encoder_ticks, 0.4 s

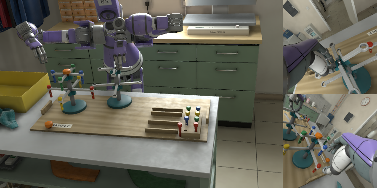R joints 144 101 -84 116 119 -66 -21, 408 -342 269, 24 20 -95, 73 60 31, 51, tips 15 14 124, 24 80 126, 6 80 126, -10 40 66. L joints 147 42 -90 132 77 -93 94, 441 88 230, 5 -1 -100, -99 -10 -5, 9, tips 15 -33 124, 23 -57 126, 6 -57 126, -10 -43 56. Torso joints 381. Base. Camera 2021 410 934, -87 -12 -48, -9 99 -9
3683,3198,1089,3372,3407,1296,1806,51,15,14,124,24,80,126,6,80,126,-10,40,66,3721,2530,1020,3549,2927,993,3121,9,15,-33,124,23,-57,126,6,-57,126,-10,-43,56,381,0,0,2048

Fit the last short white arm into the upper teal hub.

3584,3010,1028,3211,3400,1361,1689,53,15,13,124,24,81,126,6,81,125,-10,40,65,3729,2532,1030,3541,2941,991,3104,21,15,-27,124,23,-64,126,6,-64,126,-10,-42,59,381,0,0,2048
